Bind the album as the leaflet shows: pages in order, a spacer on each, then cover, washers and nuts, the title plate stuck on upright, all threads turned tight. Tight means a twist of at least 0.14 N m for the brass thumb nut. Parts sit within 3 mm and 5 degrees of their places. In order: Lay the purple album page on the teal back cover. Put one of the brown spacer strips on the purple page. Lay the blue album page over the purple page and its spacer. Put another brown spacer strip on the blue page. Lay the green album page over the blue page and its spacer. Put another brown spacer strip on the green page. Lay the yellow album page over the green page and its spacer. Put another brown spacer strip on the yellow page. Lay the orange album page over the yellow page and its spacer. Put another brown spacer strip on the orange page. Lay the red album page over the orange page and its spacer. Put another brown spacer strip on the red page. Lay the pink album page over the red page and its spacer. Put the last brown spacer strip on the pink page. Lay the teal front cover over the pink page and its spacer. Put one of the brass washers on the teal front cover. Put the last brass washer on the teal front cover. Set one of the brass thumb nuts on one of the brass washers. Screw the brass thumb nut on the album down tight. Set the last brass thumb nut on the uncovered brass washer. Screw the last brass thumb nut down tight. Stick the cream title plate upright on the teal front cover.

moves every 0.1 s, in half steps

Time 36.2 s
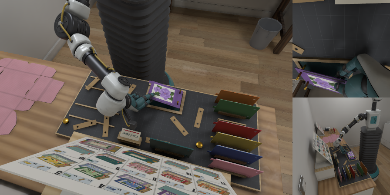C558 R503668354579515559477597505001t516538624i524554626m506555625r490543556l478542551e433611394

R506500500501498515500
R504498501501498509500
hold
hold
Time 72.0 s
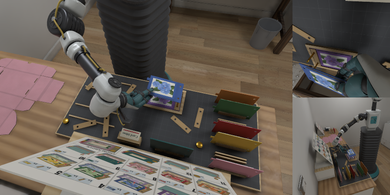C558 R502659354578500562496600505001t515539625i523555626m507554625r490543555l478542551e429606392

R502500501
hold
hold
R501498503
hold
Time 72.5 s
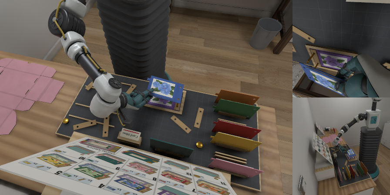C558 R503659354578500562497600505001t515539625i523555626m507554625r490543555l478542551e430606392

hold
R501502503497500497500
R500510504495502496500
R502516505493502495500
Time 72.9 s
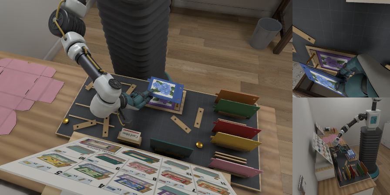C558 R503661354579499562498600503001t515539625i523555626m507554625r490543555l478542551e430607392

R502518505493502495500
R503514503495502496500
R501512503497502497500
R501508503
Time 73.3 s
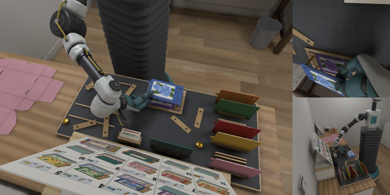C558 R503664354579499561501600500001t515539625i523555626m507554625r490543555l478542551e430608394

R501506503
R501504503
R501504503
hold
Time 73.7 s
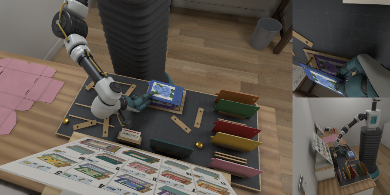C558 R503666354579499561501600500001t515539625i523555626m507554625r490543555l478542551e431609394

hold
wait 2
R502498501499500502500
R502500501499500508500
R502500501500500513500
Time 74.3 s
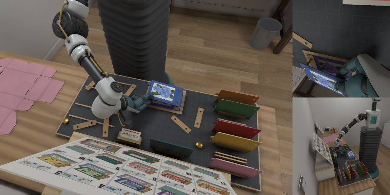C558 R503667354579502561498600500001t515539625i523555626m507554625r490543555l478542551e431610394

R504500501497498518500
R506502502499498521500
R507502503497498520500
R506500502498500516500
